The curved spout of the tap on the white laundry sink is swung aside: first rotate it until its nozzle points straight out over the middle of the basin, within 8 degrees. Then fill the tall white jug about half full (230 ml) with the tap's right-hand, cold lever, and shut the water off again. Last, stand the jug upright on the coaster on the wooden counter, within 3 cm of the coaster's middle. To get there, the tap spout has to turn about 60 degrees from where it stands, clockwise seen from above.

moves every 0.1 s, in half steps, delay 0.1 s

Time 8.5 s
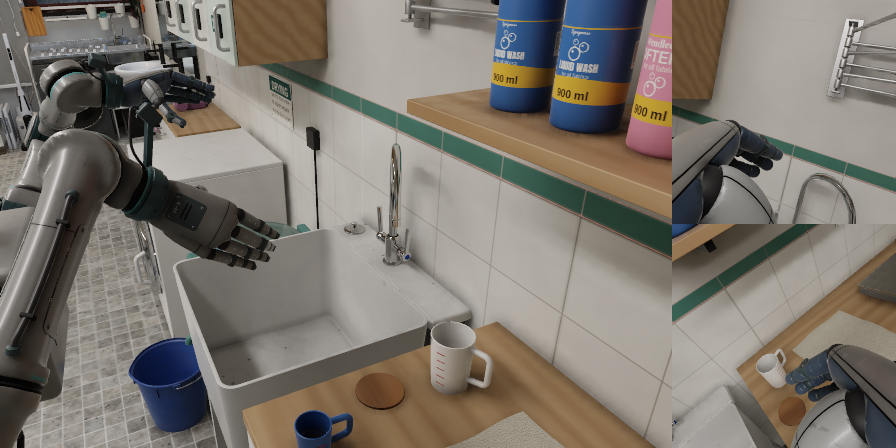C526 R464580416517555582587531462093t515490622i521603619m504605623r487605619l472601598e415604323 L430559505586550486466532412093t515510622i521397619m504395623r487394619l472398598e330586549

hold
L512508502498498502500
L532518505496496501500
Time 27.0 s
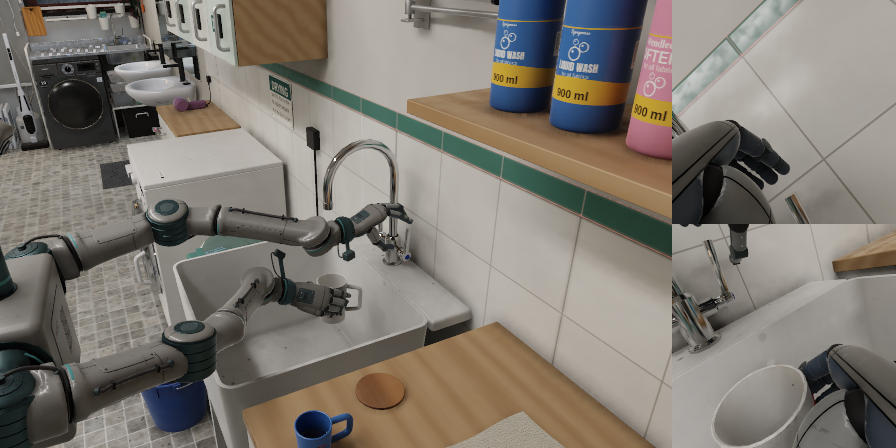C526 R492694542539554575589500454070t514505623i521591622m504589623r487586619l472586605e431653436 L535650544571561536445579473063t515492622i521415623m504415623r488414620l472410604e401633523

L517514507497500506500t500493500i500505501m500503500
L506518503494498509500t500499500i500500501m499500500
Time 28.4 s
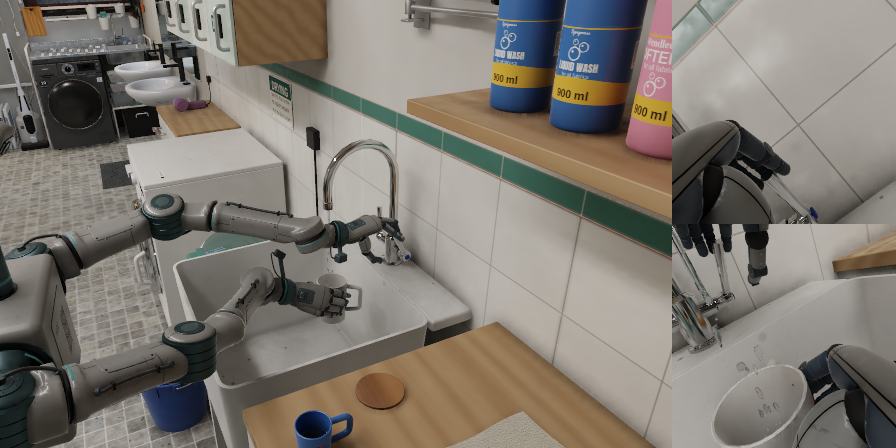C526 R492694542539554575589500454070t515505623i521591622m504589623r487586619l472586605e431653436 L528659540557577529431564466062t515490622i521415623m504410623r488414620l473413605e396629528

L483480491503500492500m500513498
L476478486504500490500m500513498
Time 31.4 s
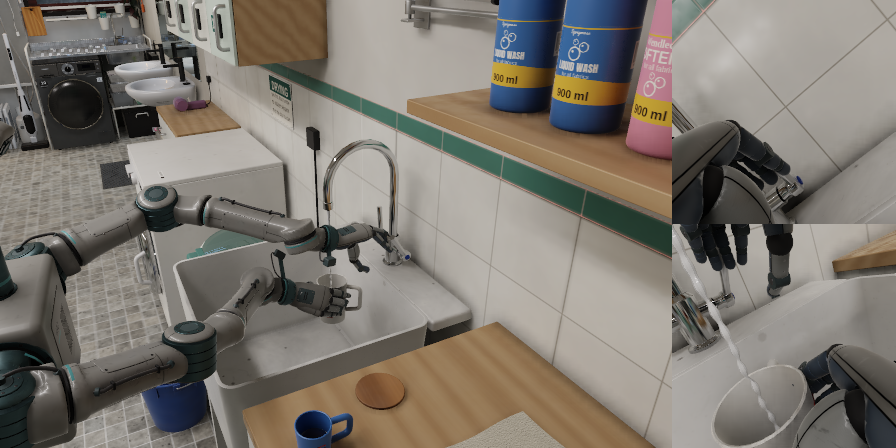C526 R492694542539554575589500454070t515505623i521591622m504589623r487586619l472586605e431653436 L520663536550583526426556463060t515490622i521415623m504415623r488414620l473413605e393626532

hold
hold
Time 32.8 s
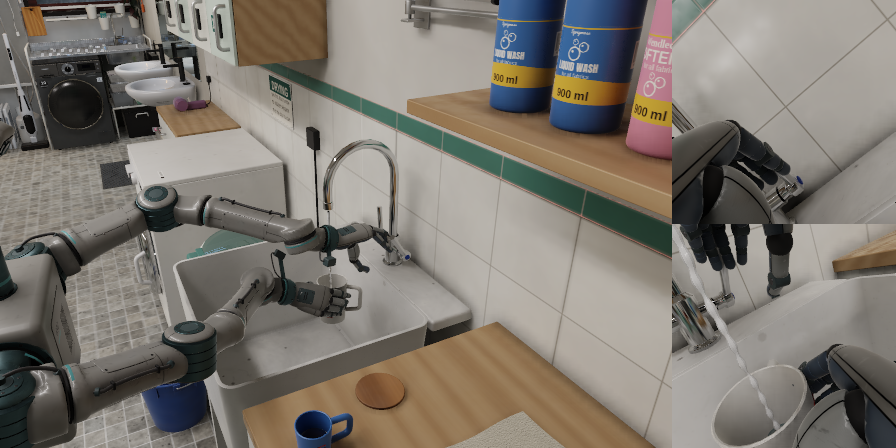C526 R492694542539554575589500454070t515505623i521591622m504589623r487586619l472586605e431653436 L520663536550583526426556463060t515490622i521415623m504415623r488414620l473413605e393626532

hold
hold
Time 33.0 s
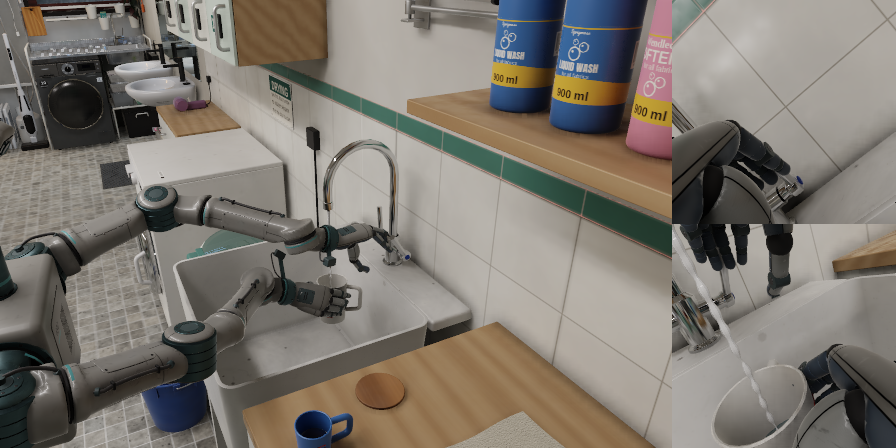C526 R492694542539554575589500454070t515505623i521591622m504589623r487586619l472586605e431653436 L520663536550583526426556463060t515490622i521415623m504415623r488414620l473413605e393626532

hold
hold
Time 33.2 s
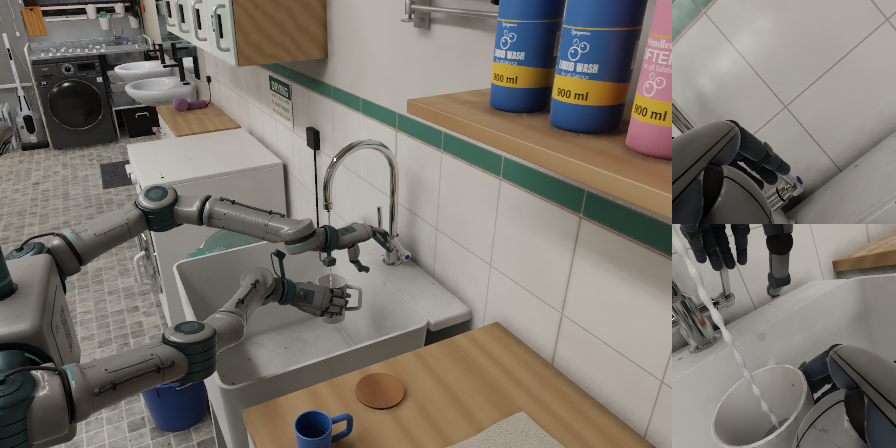C526 R492694542539554575589500454070t515505623i521591622m504589623r487586619l472586605e431653436 L520663536550583526426556463060t515490622i521415623m504415623r488414620l473413605e393626532

hold
hold
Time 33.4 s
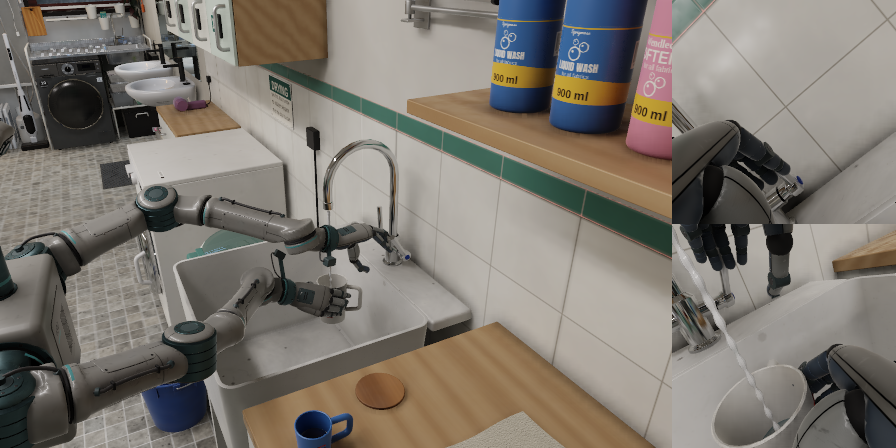C526 R492694542539554575589500454070t515505623i521591622m504589623r487586619l472586605e431653436 L520663536550583526426556463060t515490622i521415623m504415623r488414620l473413605e393626532

hold
hold
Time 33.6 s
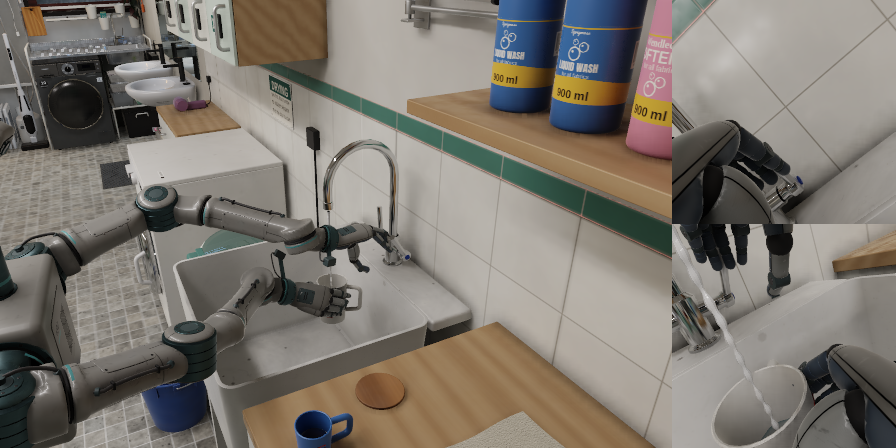C526 R492694542539554575589500454070t515505623i521591622m504589623r487586619l472586605e431653436 L520663536550583526426556463060t515490622i521415623m504415623r488414620l473413605e393626532

hold
hold
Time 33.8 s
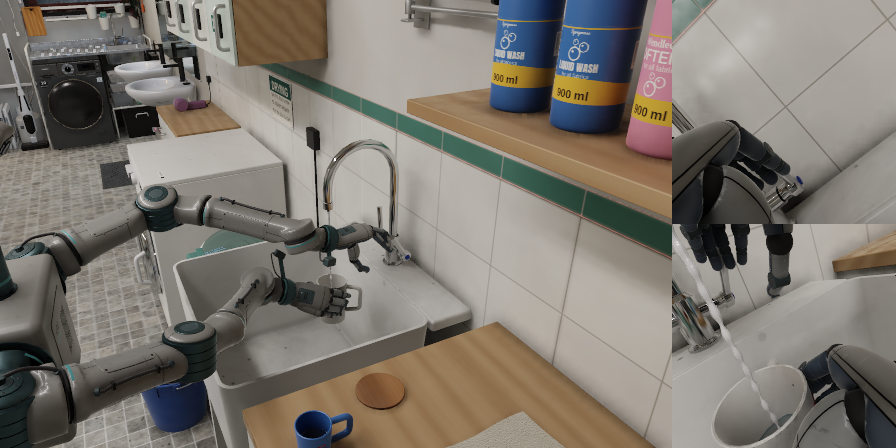C526 R492694542539554575589500454070t515505623i521591622m504589623r487586619l472586605e431653436 L520663536550583526426556463060t515490622i521415623m504415623r488414620l473413605e393626532

hold
hold
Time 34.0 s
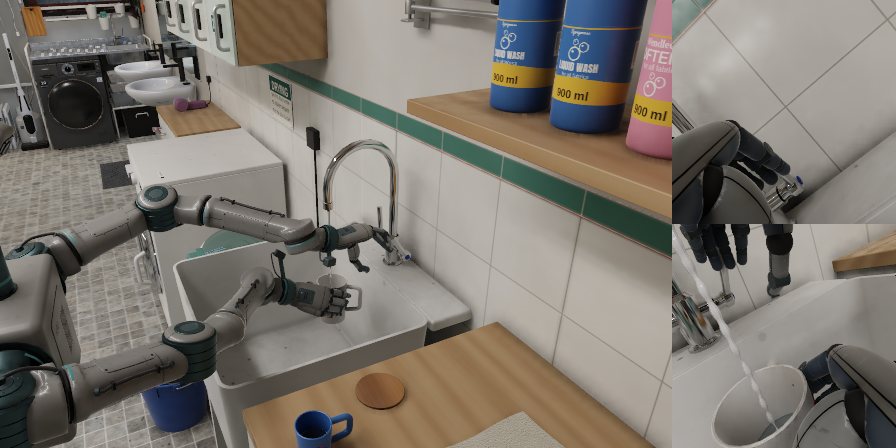C526 R492694542539554575589500454070t515505623i521591622m504589623r487586619l472586605e431653436 L520663536550583526426556463060t515490622i521415623m504415623r488414620l473413605e393626532

hold
hold
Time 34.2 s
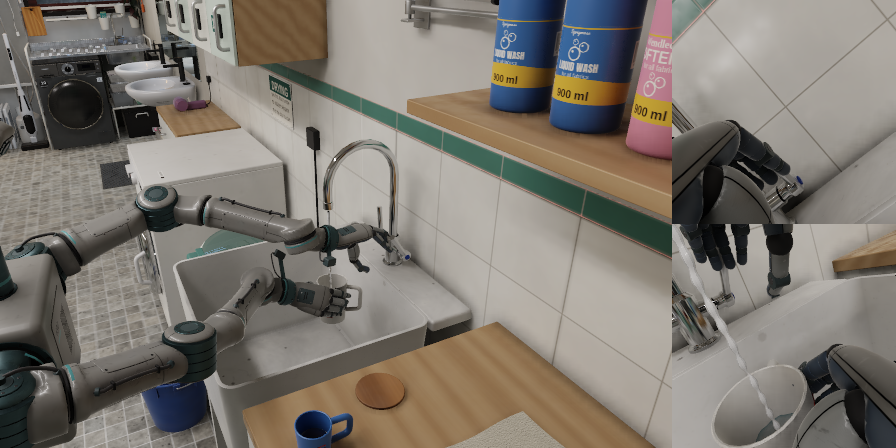C526 R492694542539554575589500454070t515505623i521591622m504589623r487586619l472586605e431653436 L520663536550583526426556463060t515490622i521415623m504415623r488414620l473413605e393626532

hold
hold
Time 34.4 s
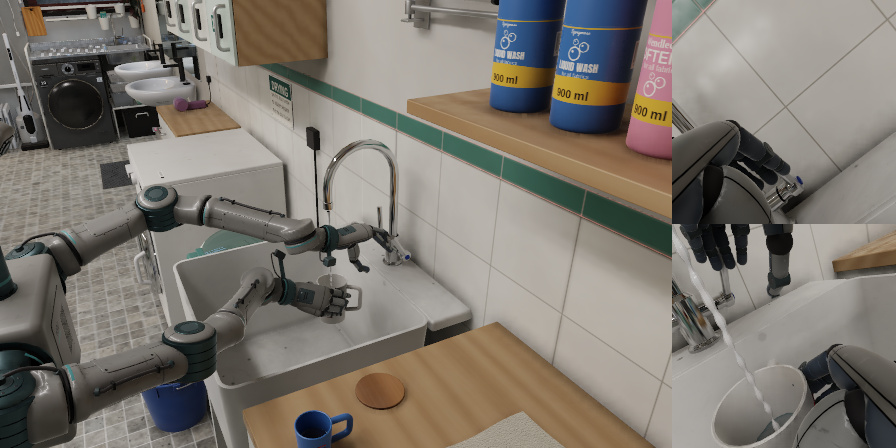C526 R492694542539554575589500454070t515505623i521591622m504589623r487586619l472586605e431653436 L520663536550583526426556463060t515490622i521415623m504415623r488414620l473413605e393626532

hold
hold
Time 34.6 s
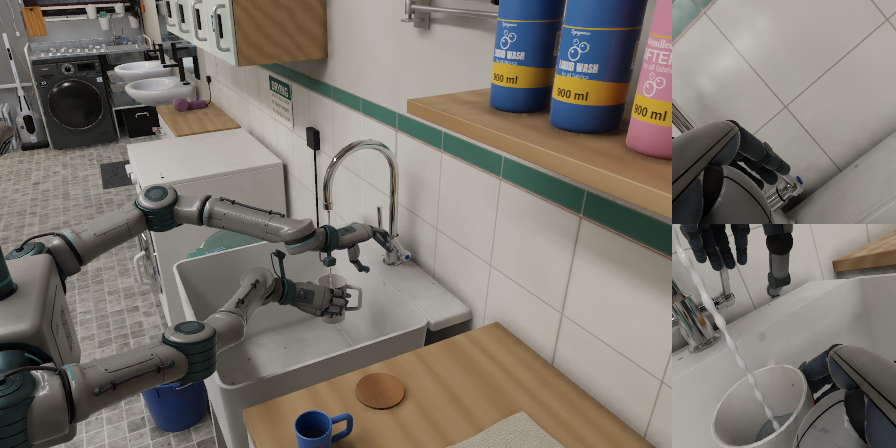C526 R492694542539554575589500454070t515505623i521591622m504589623r487586619l472586605e431653436 L520663536550583526426556463060t515490622i521415623m504415623r488414620l473413605e393626532

hold
hold
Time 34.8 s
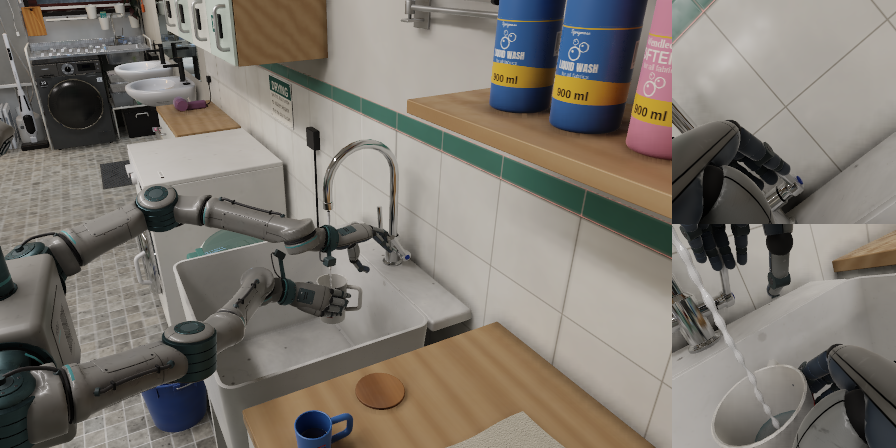C526 R492694542539554575589500454070t515505623i521591622m504589623r487586619l472586605e431653436 L520663536550583526426556463060t515490622i521415623m504415623r488414620l473413605e393626532

hold
hold
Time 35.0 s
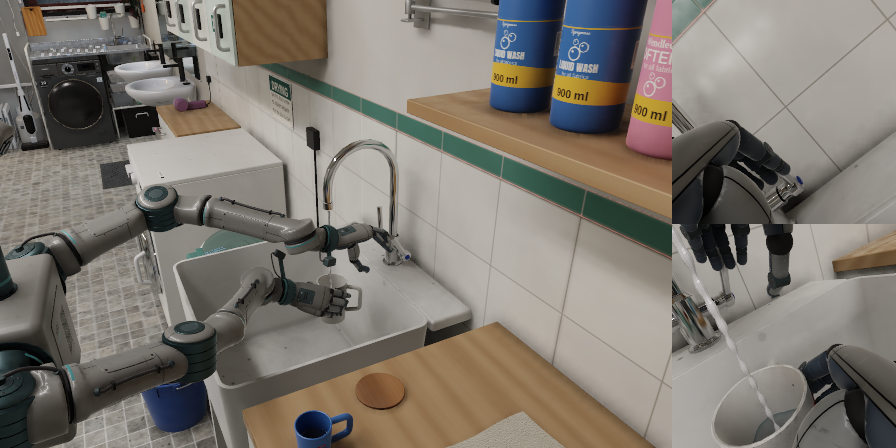C526 R492694542539554575589500454070t515505623i521591622m504589623r487586619l472586605e431653436 L520663536550583526426556463060t515490622i521415623m504415623r488414620l473413605e393626532

hold
hold
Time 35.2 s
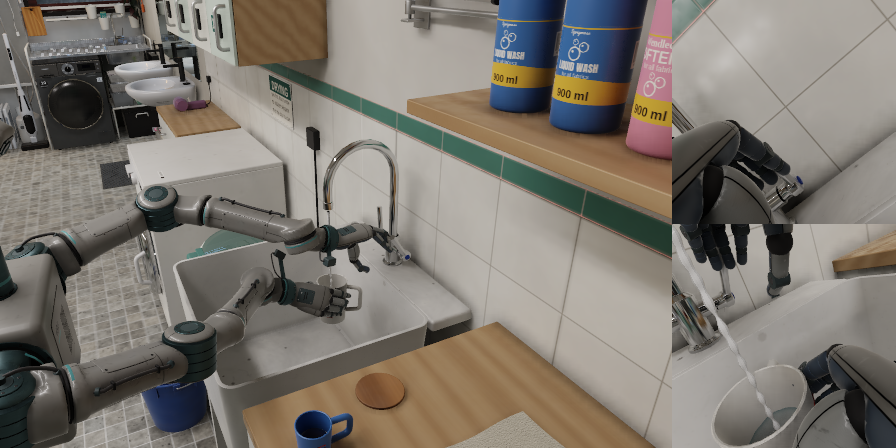C526 R492694542539554575589500454070t515505623i521591622m504589623r487586619l472586605e431653436 L520663536550583526426556463060t515490622i521415623m504415623r488414620l473413605e393626532

hold
hold
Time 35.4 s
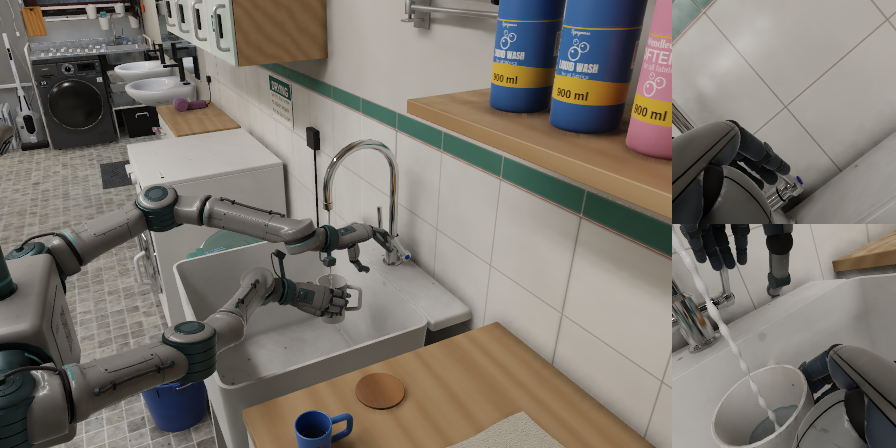C526 R492694542539554575589500454070t515505623i521591622m504589623r487586619l472586605e431653436 L521663536550583526426556463060t515490622i521415623m504415623r488414620l473413605e393626532

hold
hold
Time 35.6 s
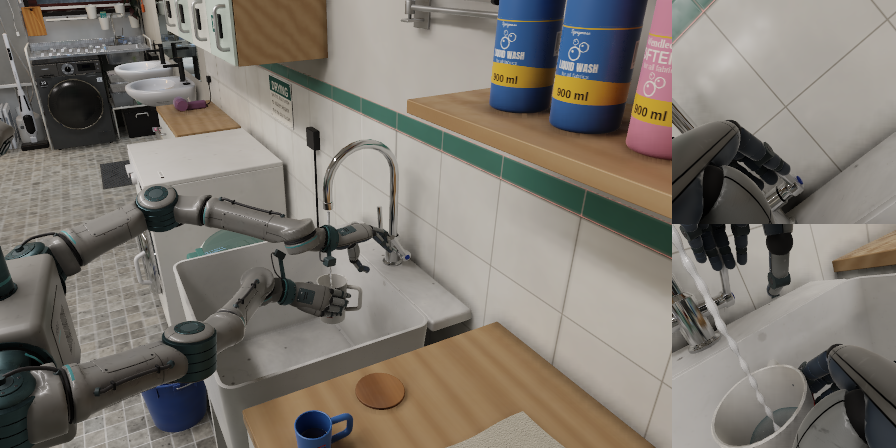C526 R492694542539554575589500454070t515505623i521591622m504589623r487586619l472586605e431653436 L521663536550583526426556463060t515490622i521415623m504415623r488414620l473413605e393626532

hold
L502498500
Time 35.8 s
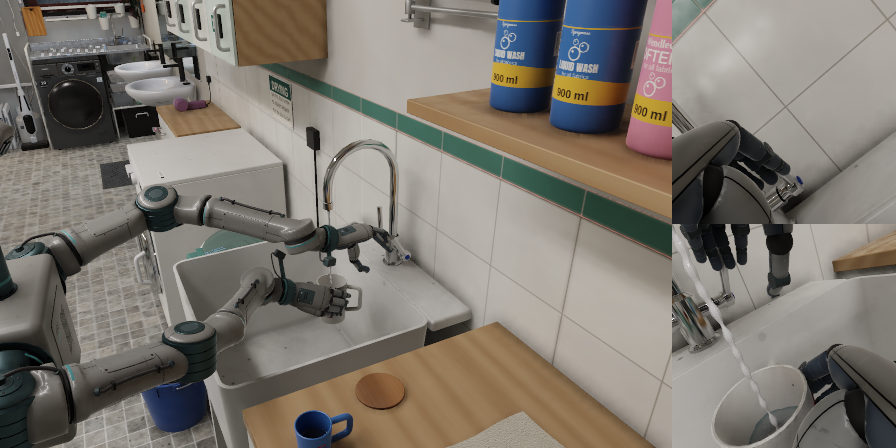C526 R492694542539554575589500454070t515505623i521591622m504589623r487586619l472586605e431653436 L521664536550583526426556463060t515490622i521415623m504415623r488414620l473413605e393626532

L517494509501500496500e507512493
L532488516503500492500e519518483
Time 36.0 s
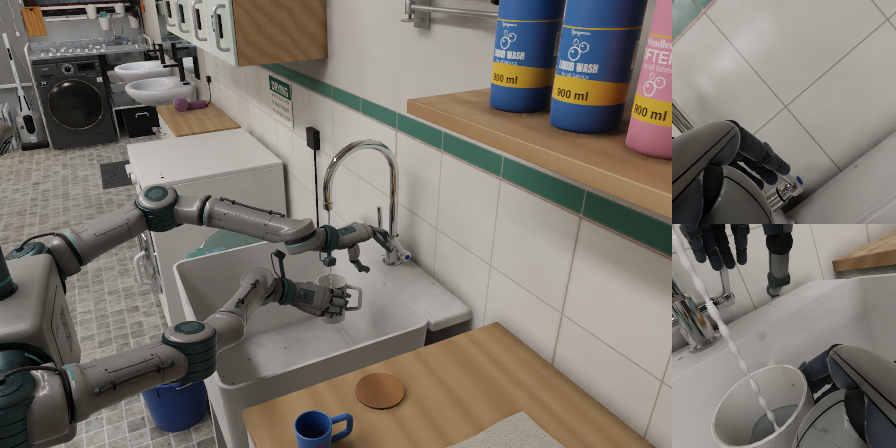C526 R492694542539554575589500454070t515505623i521591622m504589623r487586619l472586605e431653436 L521663536550583526426556463060t515490622i521415623m504415623r488414620l473413605e393626532

L537486518506500489500e522516477
L539486519506500487500e522518475
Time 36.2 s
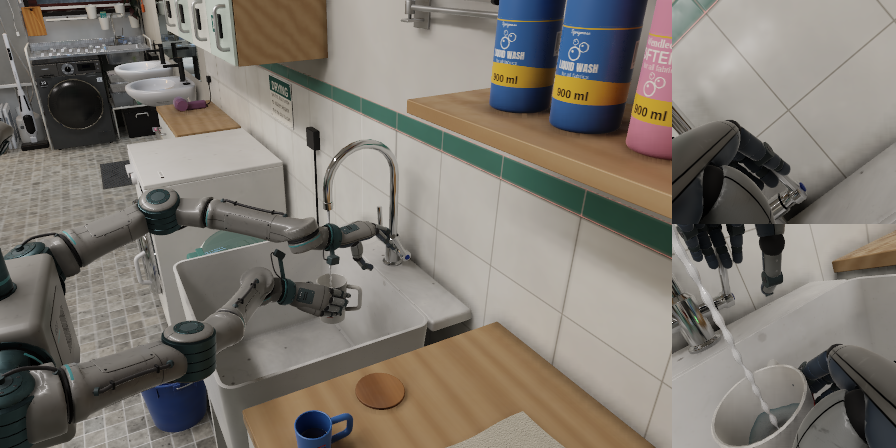C526 R492694542539554575589500454070t515505623i521591622m504589623r487586619l472586605e431653436 L524662538552581527427558464058t515490622i521415623m504419623r488414620l473413605e395628530

L538488517506500487500m500494500e522524475
L534492516506500489500m500493500e523524473
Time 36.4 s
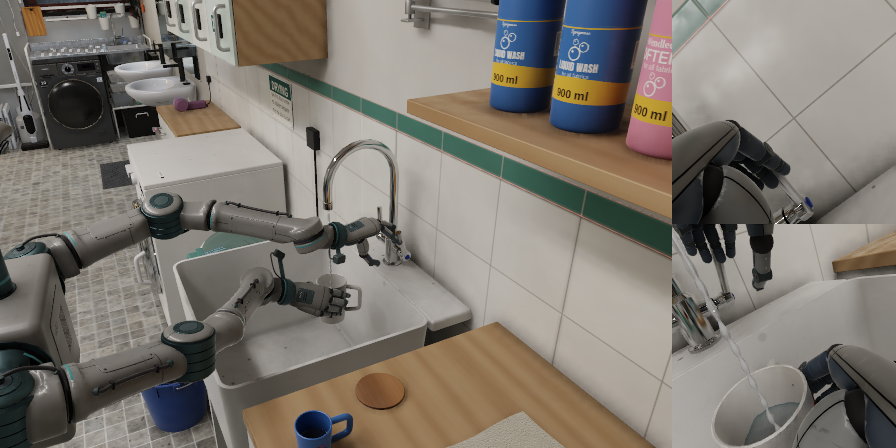C526 R492694542539554575589500454070t515505623i521591622m504589623r487586619l472586605e431653436 L528660540556578529430563465058t515490622i521415623m504419623r488414620l473413605e397630528

L532494514506500491500m500491501e524518467
L526496513503500492500m500488502
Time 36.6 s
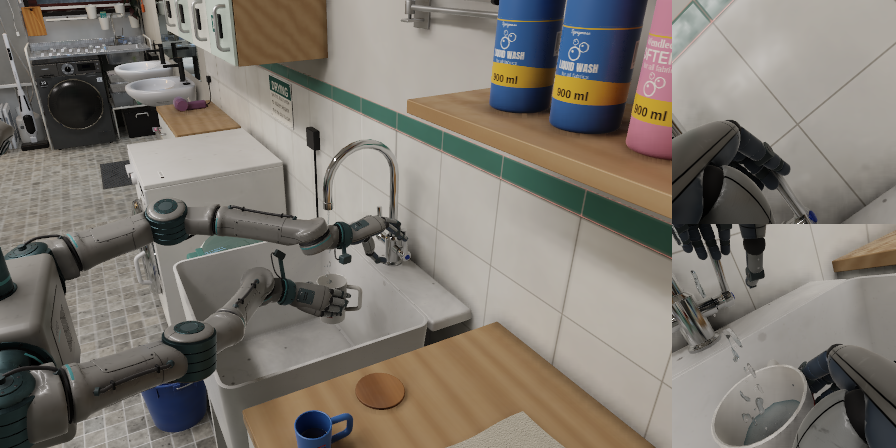C526 R492694542539554575589500454070t515505623i521591622m504589623r487586619l472586605e431653436 L531659542559575531433566466056t515490622i521415623m504422622r488414620l473413605e399632525

L523498510503502494500m500486502
L519502509m500482502
